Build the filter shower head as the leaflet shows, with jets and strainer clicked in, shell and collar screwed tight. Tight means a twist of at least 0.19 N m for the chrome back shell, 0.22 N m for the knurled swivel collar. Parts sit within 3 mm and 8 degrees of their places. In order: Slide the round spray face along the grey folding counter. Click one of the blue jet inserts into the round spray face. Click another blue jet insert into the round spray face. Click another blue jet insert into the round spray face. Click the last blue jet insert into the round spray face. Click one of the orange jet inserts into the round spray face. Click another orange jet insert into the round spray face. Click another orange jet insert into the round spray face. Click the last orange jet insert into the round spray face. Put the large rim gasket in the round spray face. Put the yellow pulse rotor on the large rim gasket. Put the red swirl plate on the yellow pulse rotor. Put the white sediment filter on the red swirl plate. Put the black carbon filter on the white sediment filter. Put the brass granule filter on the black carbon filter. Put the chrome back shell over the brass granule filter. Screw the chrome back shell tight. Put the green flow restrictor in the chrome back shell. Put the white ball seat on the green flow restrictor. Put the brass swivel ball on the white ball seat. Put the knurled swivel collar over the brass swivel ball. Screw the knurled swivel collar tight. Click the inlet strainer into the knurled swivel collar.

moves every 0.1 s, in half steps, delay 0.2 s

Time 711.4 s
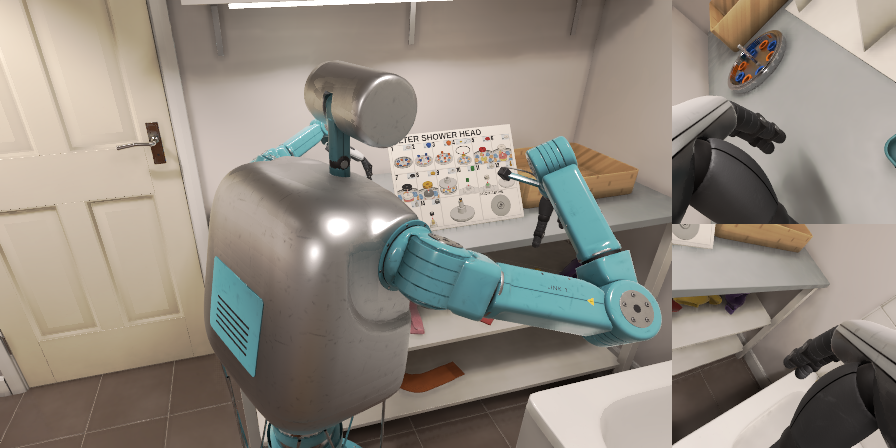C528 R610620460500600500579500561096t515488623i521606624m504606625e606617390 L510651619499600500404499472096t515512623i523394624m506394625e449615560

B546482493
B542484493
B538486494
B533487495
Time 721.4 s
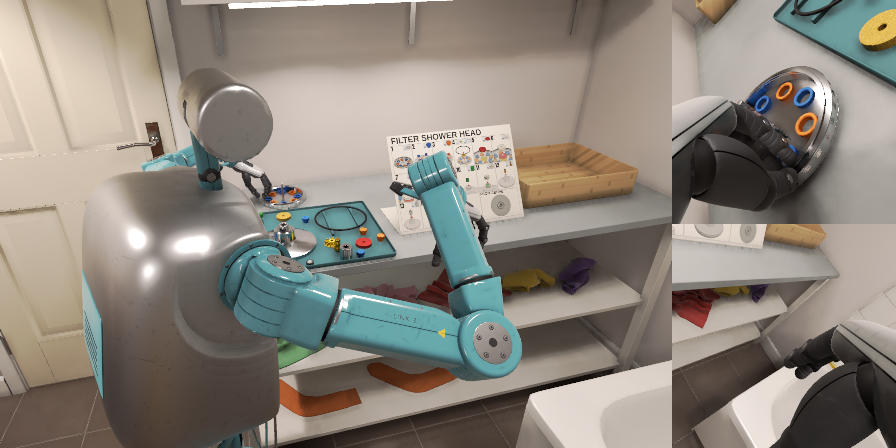C528 R552620443500600500582500557096t515488623i521606624m504606625e545617373 L420661611500600500402500482004t517444620i523425625m506425624e373611545

Lt500499500 B462516501
Lt500498499i500503499m500503499 B468513501
B474511500
B481508500
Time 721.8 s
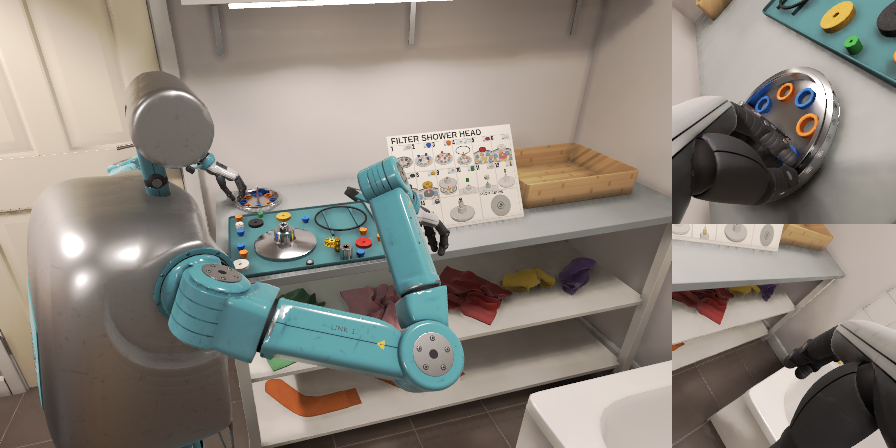C528 R532620439500600500582500558096t515488623i521606624m504606625e524617369 L400661607500600500402500482002t517443620i523426625m506425625e352611540

B488505500
Li500502500
hold
Lm500501500
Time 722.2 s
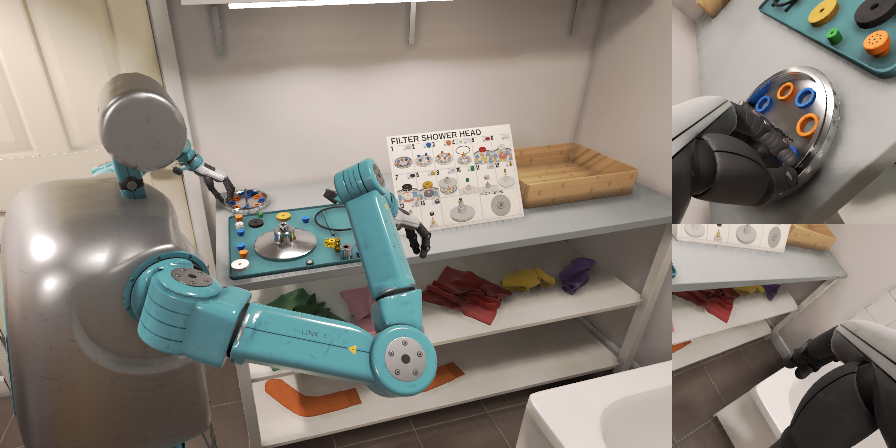C528 R524620437500600500582500557096t515488623i521606624m504606625e514617367 L392661605500600500402500482002t517443620i523427624m507426624e343611538

Li500502500m500501500
Lt500497499
hold
hold
L506500495
